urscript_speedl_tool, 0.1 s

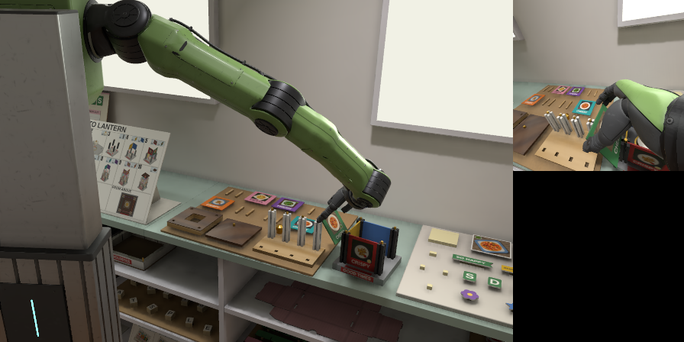R 195 529 1119, -53 77 35, 48 -6 87, 80, tips 15 0 125, 24 92 126, 6 97 125, -10 41 59. Base. Camera 685, 0 35 94, 100 -1 0

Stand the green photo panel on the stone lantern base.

speedl(in_tool([-0.042, -0.009, -0.121, -0.01, -0.13, -0.03]), a=5)
rq_move(83)
set_thumb([0.000, 0.000, 0.000])
set_index([0.000, 0.000, 0.000])
set_middle([0.000, 0.000, 0.000])
set_ring([0.000, 0.000, 0.000])
set_base([0.000, 0.000, 0.00])
